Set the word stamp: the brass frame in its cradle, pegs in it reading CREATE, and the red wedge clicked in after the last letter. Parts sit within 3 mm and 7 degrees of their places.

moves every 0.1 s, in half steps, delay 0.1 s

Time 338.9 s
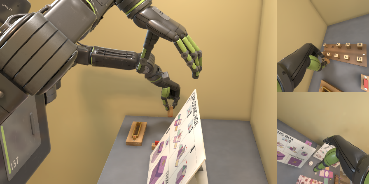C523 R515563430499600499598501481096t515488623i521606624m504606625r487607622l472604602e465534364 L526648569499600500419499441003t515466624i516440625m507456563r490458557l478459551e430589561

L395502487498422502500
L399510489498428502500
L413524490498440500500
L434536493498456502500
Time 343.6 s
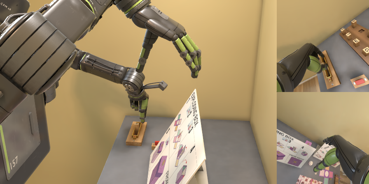C523 R515563430500600499598500481096t515488623i521606624m504606625r487607622l472604602e465534364 L504657565502600499486500401014t515474624i515433625m507456574r490460566l479461559e426589561

L602498491497500488500
L600500491497500488500
L590500492499500488500
L578502492500502490500
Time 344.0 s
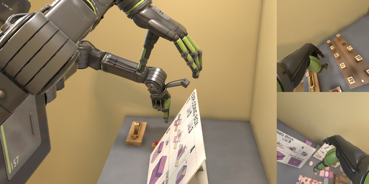C523 R516563430500600499598500481096t515488623i521606624m504606625r487607622l472604602e465534364 L527657563509600497485499401014t515474624i515433625m507456574r490460566l479461560e444590559

L552508494
L526514497500500498500e530498493
L508512498e514496497
L502502498e506498498
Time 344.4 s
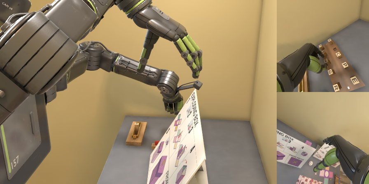C523 R515563430500600499598500481096t515488623i521606624m504606625r487607622l472604602e465534364 L538660562512599497485499401014t515474624i515433625m507456574r490460566l479461560e455590556

hold
hold
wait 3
L496502500
L496508500t500495500i500504500
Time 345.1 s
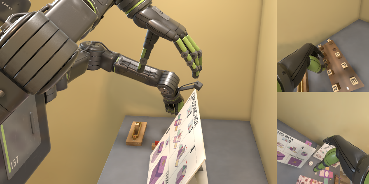C523 R515563430500600499598500481096t515488623i521606624m504606625r487607622l472604602e465534364 L538660562513599497485499401014t515474624i515433625m507456574r490460566l479461560e456590556

L496516500
L496518498i501505500
L496516498502502498500t500496500i501505500
L498510500t500496500
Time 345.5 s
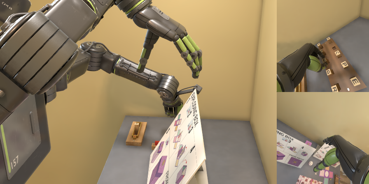C523 R515563430500600499598500481096t515488623i521606624m504606625r487607622l472604602e465534364 L537664563513599497485499401007t515469624i515438625m507456574r490460566l479461560e456590556

L498504500t500496500i500505500
Lt500498499i500503499
Lt501494498i501507498m500500498r500499498l500499498
Lt501489496i502511496m500500497r500500497l501500497
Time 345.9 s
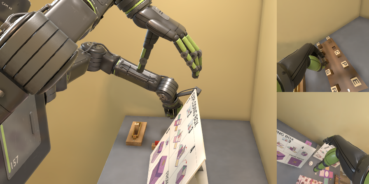C523 R515563430500600499598500481096t515488623i521606624m504606625r487607622l472604602e465534364 L537665563513599497484500401004t515468624i516440626m507456574r490460566l479461559e456591556

Lm500500497r500500497l501500497
L498494498t501489497m500500497r500500497l501500497
L498478498m500500497r500500497
L494458498500504500500m500500497r500500497l500500498
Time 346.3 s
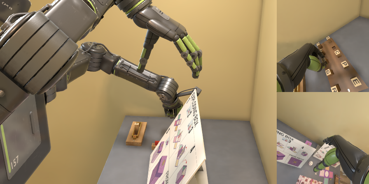C523 R515563430499600499598500481096t515488623i521606624m504606625r487607622l472604602e465534364 L537665563513599497484500401003t515467624i516441625m507456570r490460562l479461556e456591556

L478440503500528500500m500500497r500500497l500500498
L460432510500552500500
L443446515500566500500m500500497r500499498l500499498
L433468515498572500500e376510510
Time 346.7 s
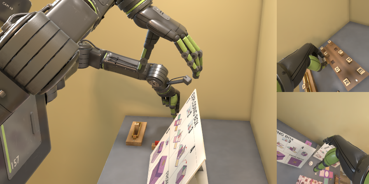C523 R515563430499600499598500481096t515488623i521606624m504606625r487607622l472604602e465534364 L532653564512599494459499409003t515467624i516441625m507456567r490460559l479461553e444589559

L433484515500576500500m500500497r500499498
L437492513500576500500
L441494513500570500500m500499498r499499499l500499499
L444494511500564500500
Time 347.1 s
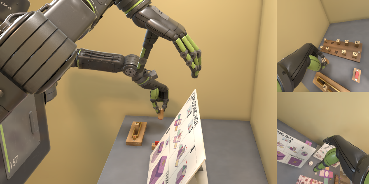C523 R515563430500600499598500481096t515488623i521606624m504606625r487607622l472604602e465534364 L517650567506599487417498445003t515467624i516441625m507456563r490459557l479460552e420591561

L442496511502562500500
L441498513502562500500r500498499l500499499
L439502513500562500500
L440514511500556500500
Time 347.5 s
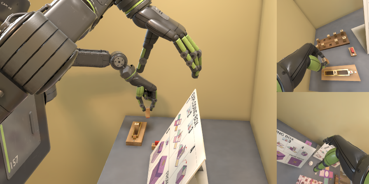C523 R515563430500600499598500481096t515488623i521606624m504606625r487607622l472604602e465534364 L505650570500599486401499488004t515467624i516441625m507455563r490457556l478458551e408591559

L450524506500546500500
L472528501500526500500
L490524498
L498514498
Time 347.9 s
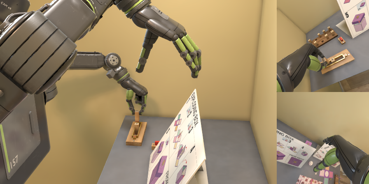C523 R515563430500600499598500481096t515488623i521606624m504606625r487607622l472604602e465534364 L496655572497599486401499514004t515467624i516441625m507455563r490457556l478458550e405595557

hold
hold
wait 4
L500498498
L500502496
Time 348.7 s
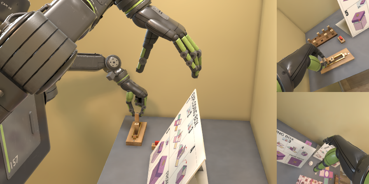C523 R515563430500600499598500481096t515488623i521606624m504606625r487607622l472604602e465534364 L496657572497599486401499514004t515467624i516441625m507455563r490457556l478458550e405596557

L500506494
L500506492500498498500
L500506492
L500508494
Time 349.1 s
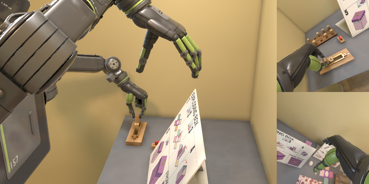C523 R515563430500600499598500481096t515488623i521606624m504606625r487607622l472604602e465534364 L496658571498599486401500514004t515467624i516441625m507455563r490457556l478458550e405596557

L500506496
L500504496498498498500
L498506496
L498508498500500500500
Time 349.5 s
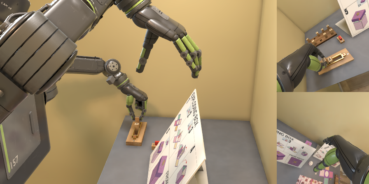C523 R515563430500600499598500481096t515488623i521606624m504606625r487607622l472604602e465534364 L496660570499599485401501513004t515467624i516441625m507455563r490457556l478458550e404596557

L500508498
L500508496
L500508496
L500508496
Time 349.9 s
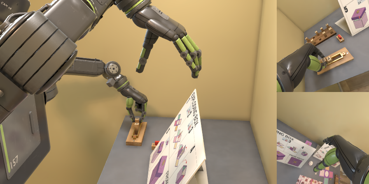C523 R515563430500600499598500481096t515488623i521606624m504606625r487607622l472604602e465534364 L496663570498599485401500513004t515467624i516441625m507455563r490457556l478458550e405597557

L498508498t501493498i501507498
L498508496t500498500i500502500
L500506496t500502500i500499500
L500502496t500504500i500497500
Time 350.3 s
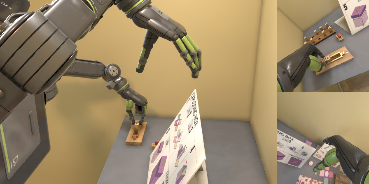C523 R515563430500600499598500481096t515488623i521606624m504606625r487607622l472604602e465534364 L496665570498599485401500513005t515467624i516439626m507455563r490457556l478458550e405597557

Lt500506500i500494500m500500501r500501501l500500501
Lt500505500i499494500m500501505r500502504l500502504
Lt500503500m500501504r500501503l501503504
Lm499500505r500502506l501501503
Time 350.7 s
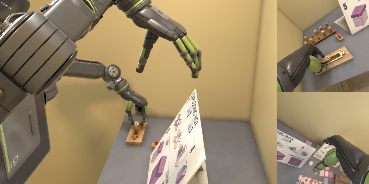C523 R515563430500600499598500481096t515488623i521606624m504606625r487607622l472604602e465534364 L496665570498599485401500513013t515473624i515433626m507456566r490458558l478459553e405598557

L500494498m499499504r500500504
L500478498m500499504r500500504l500500502
L506462492502500500500m500500502r500500502
L527454475504500500500m500500502r500500502l500500502
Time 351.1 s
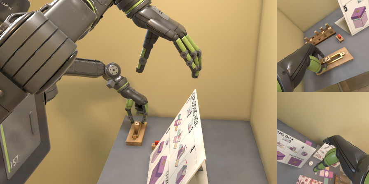C523 R515563430500600499598500481096t515488623i521606624m504606625r487607622l472604602e465534364 L496663570499599486401500513015t515474624i515432626m506455570r490459563l478460556e405597557

L550458458506502500500m500500502r500500502
L568474445508502500500l501500502
L575490439510502500500m500500502r500501501
L577498436510502500500
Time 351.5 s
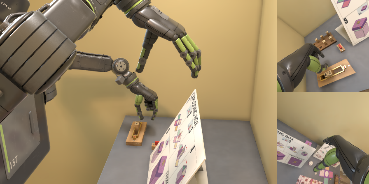C523 R515563430500600499598500481096t515488623i521606624m504606625r487607622l472604602e465534364 L508656560498600491401500514015t515474624i515432626m506455572r490459566l479460558e410592559

L577498438510500500500m500501501l500500501
L575498437510500500500m500501501
L571498439508502500500
L562502447506502500500
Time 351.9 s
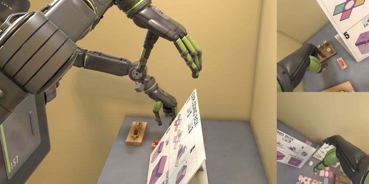C523 R515563430500600499598500481096t515488623i521606624m504606625r487607622l472604602e465534364 L524656547498600498401499515014t515474624i515432626m506456574r490460566l478460559e426589561

L548506460504500498500
L529510475
L511512487502500500500
L502508496502500500500
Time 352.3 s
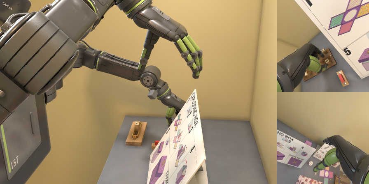C523 R516563430500600499598500481096t515488623i521606624m504606625r487607622l472604602e465534364 L534658540499600501401499515014t515474624i515432626m506456574r490460566l478460559e439589560

hold
hold
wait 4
L498504498
L498510498t500495500i500506500
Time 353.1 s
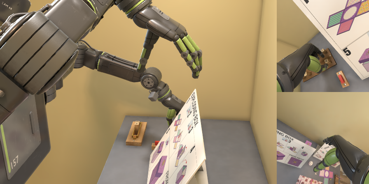C523 R515563430500600499598500481096t515488623i521606624m504606625r487607622l472604602e465534364 L534659540499600501401499515014t515474624i515432626m506456574r490460566l478460559e440589560

L496518498
L496522498500498500500i501506500
L498518498t500496500i501506500
L498512498t500496500i501506500
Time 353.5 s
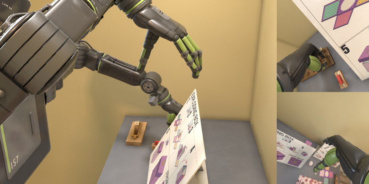C523 R515563430500600499598500481096t515488623i521606624m504606625r487607622l472604602e465534364 L534664540498600501401498515006t515469624i516439626m506456574r490460566l478460559e441589560

Lt500501500i500502499
Lt501496499i501506498m500500499
Lt501491497i501509496m500500497r500500497l501500498
L498498498t501487496i502511496
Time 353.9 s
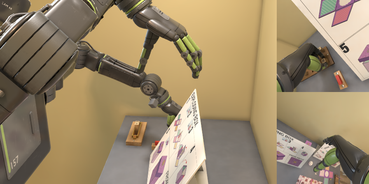C523 R515563430500600499598500481096t515488623i521606624m504606625r487607622l472604602e465534364 L534665540499600501401498514005t515469624i516441625m506456574r490460566l478460559e442590560

Lm500500497r500500497l501500497
L498494498m500500497r500500497
L498480498t501489497m500500497r500500497l500500498
L496460500m500500497r500500497l500500498
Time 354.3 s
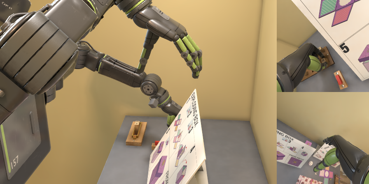C523 R515563430500600499598500481096t515488623i521606624m504606625r487607622l472604602e465534364 L534665540498600501401498514003t515467624i516441625m507456569r490460562l479460556e442590560

L484438509
L469428523m500500497r500499497l500499498e448502504
L450440542e434508503
L432458555m500500497l500499498e424512499
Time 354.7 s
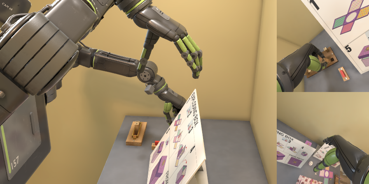C523 R516563430499600499598500481096t515488623i521606624m504606625r487607622l472604602e465534364 L530653544499600501401499514003t515468624i516441625m507456566r490460558l479460553e435589561

L425476563r500499498l500499498e422506498
L425490565e426506493
L425496565m500499498r499499499
L427496565
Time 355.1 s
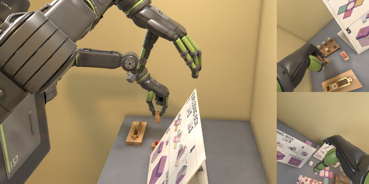C523 R515563430500600499598500481096t515488623i521606624m504606625r487607622l472604602e465534364 L514649558499600501401499515003t515468624i516441625m507456564r490459556l478458551e418591560

L427498567
L429506561500502500500r500498500
L448528544
L471546525
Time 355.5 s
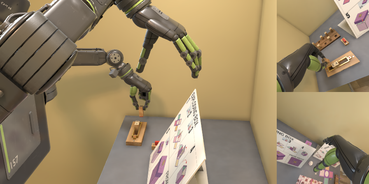C523 R515563430500600499598500481096t515488623i521606624m504606625r487607622l472604602e465534364 L499650572499600501401499515004t515468624i516441625m507455562r490457556l478458551e405593558

L490544508e504518500
L498532500
L500516498
hold
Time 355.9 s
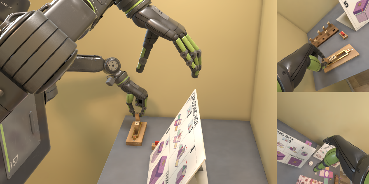C523 R515563430500600499598500481096t515488623i521606624m504606625r487607622l472604602e465533364 L496659574499600501401499515004t515468624i516441625m507455562r490457556l478458551e403596557

hold
hold
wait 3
L502500498500496504500
L504502496502490508500
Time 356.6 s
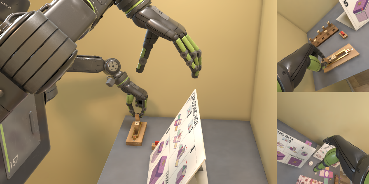C523 R515563430500600499598500481096t515488623i521606624m504606625r487607622l472604602e465534364 L496659574499600501401499515004t515468624i516441625m507455562r490457556l478458551e403596557

L504504496502490506500
L502504496t502489497i501510497
L500506496
L500508496
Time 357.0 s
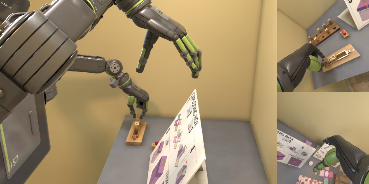C523 R515563430500600499598500481096t515488623i521606624m504606625r487607622l472604602e465533364 L497660574495600502401495510004t515468624i516441625m507455562r490457556l478458551e405594558

L500508498
L500508498
L498508496
L498508496
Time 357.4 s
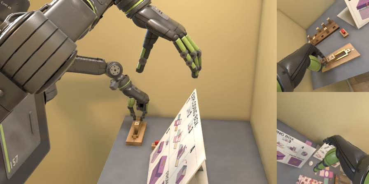C523 R515563430500600499598500481096t515488623i521606624m504606625r487607622l472604602e465533364 L497663574495600502401495510004t516467624i516441625m507455562r490457556l478458551e406594558

L500508496t501495498i501506498
L500508496t500501500i500501500
L500506496t500502500i500498500
L498502498t500503500i499496500
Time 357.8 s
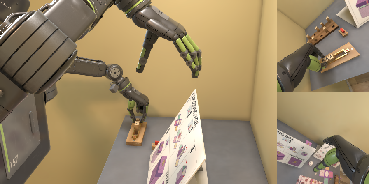C523 R515563430500600499598500481096t515488623i521606624m504606625r487607622l472604602e465533364 L497665573495600502401495510005t515469624i516441626m507455562r490457556l478458551e406594558

Lt500506500i499492500m500500502r500501502l500501501
Lt500505500m500501507r500502506l500501503
Lt500502500i500496500m500501505r500501504l500501503
Lm500501507r500503504l501501506
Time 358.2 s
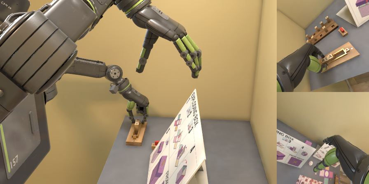C523 R515563430500600499598500481096t515488623i521606624m504606625r487607622l472604602e465534364 L497666573495600502401495510014t515474624i515433626m507456565r490458559l478459552e406594558

L500486498m499500505r500502504
L502468498m499500505l501501504
L522456491
L555456483m500500502r500499502
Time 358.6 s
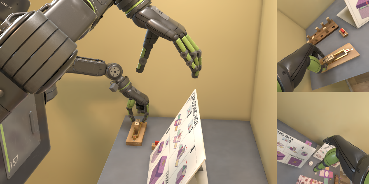C523 R515563430500600499598500481096t515488623i521606624m504606625r487607622l472604602e465534364 L497663574495600501401495510014t515474624i515432626m506457572r490461564l479461558e405594558

L585468476500502498500
L601484475500504498500
L605496475500504498500
L605500473500504498500
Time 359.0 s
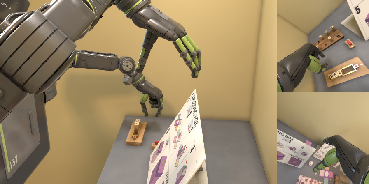C523 R515563430500600499598500481096t515488623i521606624m504606625r487607622l472604602e465533364 L513656570496600501401496511014t515474624i515432626m506457574r490460566l479461559e419591561

L603498473500502496500
L603498471500502496500
L597500474
L587500478502502498500
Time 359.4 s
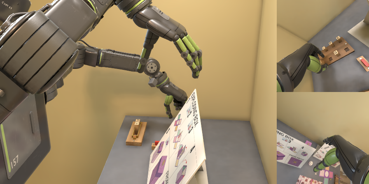C523 R515563430500600499598500481096t515488623i521606624m504606625r487607622l472604602e465533364 L537657564497600501401497514014t515474624i515432626m506457574r490460566l479461559e441590560

L565504483502502496500
L536512488
L514512495
L502506498
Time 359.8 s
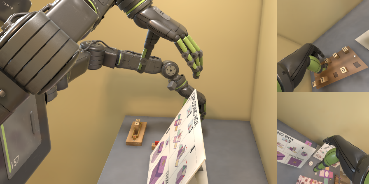C523 R516563430499600499598500481096t515488623i521606624m504606625r487607622l472604602e465533364 L552659560499600501401498515014t515474624i515432626m506457574r490460566l479461559e456589556

L498500498500500500500
hold
hold
hold
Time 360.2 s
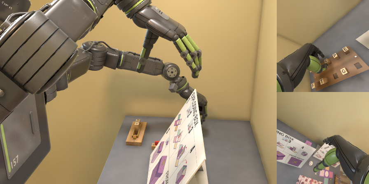C523 R515563430500600499598500481096t515488623i521606624m504606625r487607622l472604602e465533364 L552660560499600501401498515014t515474624i515432626m506457574r490460566l479461559e458590555

hold
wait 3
L496494498
hold
hold
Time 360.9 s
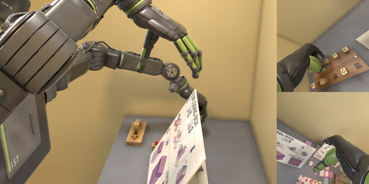C523 R515563430500600499598500481096t515488623i521606624m504606625r487607622l472604602e465533364 L552660560499600501401498515014t515474624i515432626m506457574r490460566l479461559e458590555

hold
L496502498
L496508498t500496500i500506500
L498516500
L498518500t500496500i500506499
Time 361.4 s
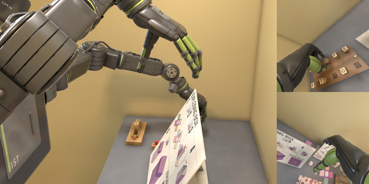C523 R515563430500600499598500481096t515488623i521606624m504606625r487607622l472604602e465533364 L552661560499600501401498515013t515473624i515433626m506457574r490460566l479461559e458590555

L496516498t500497500i501506499
L496510498t500497500
Lt500497500i500501500
L498498498t500498499i500502499
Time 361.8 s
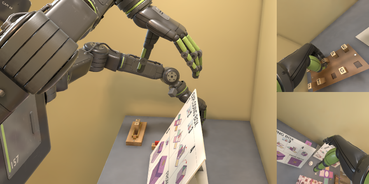C523 R515563430500600499598500481096t515488623i521606624m504606625r487607622l472604602e465533364 L552665561499600501401499515005t515469624i516440625m506457574r490460566l479461559e459591555

Lt500494498i500506498m500500498r500500498l500500499
Lt501490497i502511497m500500497r500500497l500500497
Lm500500497r500500497l501500497
L496494496m500500497r500500497
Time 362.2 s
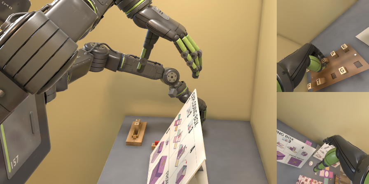C523 R515563430500600499598500481096t515488623i521606624m504606625r487607622l472604602e465533364 L552665561499600501401499515004t515468624i516441625m506456573r490460564l479461558e459591555

L496476496m500500497r500500497l501499498
L494454498t501490497m500500497r500500497l500500498
L476430505m500500497r500500497l500500498
L452418512m500500497r500500497l500500498
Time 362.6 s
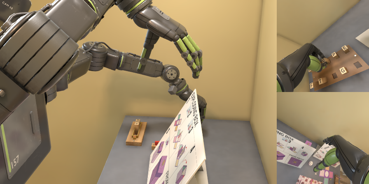C523 R516563430499600499598500481096t515488623i521606624m504606625r487607622l472604602e465533364 L552661561499600501401499515003t516468624i517441625m506456569r490460561l479460555e457590556

L425432521
Re500500506 L405456526m500500497r500499498l500499498e405514518
L395478531
L393490531
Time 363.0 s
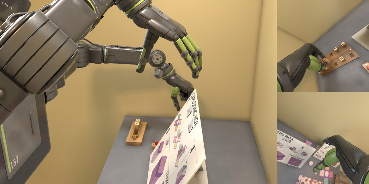C523 R515563430499600499598500481096t515488623i521606624m504606625r487607622l472604602e465533364 L537647565499600502401499515003t516467624i517441625m506456565r490460558l479460552e440590560

L393496533m500499498r499499499l500499499
L393496531
L393500531
L399510531r500498499l500499500e419520482
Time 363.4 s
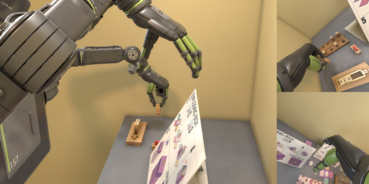C523 R515563430499600499598500481096t515488623i521606624m504606625r487607622l472604602e465533364 L514646573499600501401499515004t516467624i517441625m506455563r490458557l478459551e418595560

L425534523e445520484
L455554514e471520489
L480550505
L496538500
